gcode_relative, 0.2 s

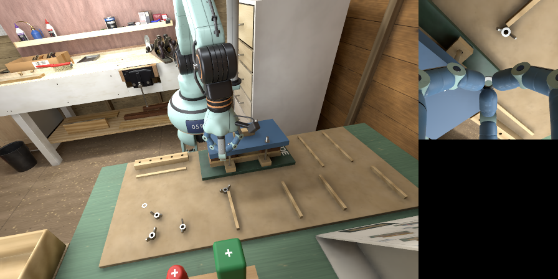R 495 44 141, 1 0 -100, 31 -95 0, 10, tips 0 -13 132, 11 7 132, -11 7 132. Base. Camera 918 -15 522, -79 4 -61, 14 98 -11

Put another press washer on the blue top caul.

G91 G1 X-27.3 Y15.3 Z13.2 A0.0 B0.0 C0.0 S0.0
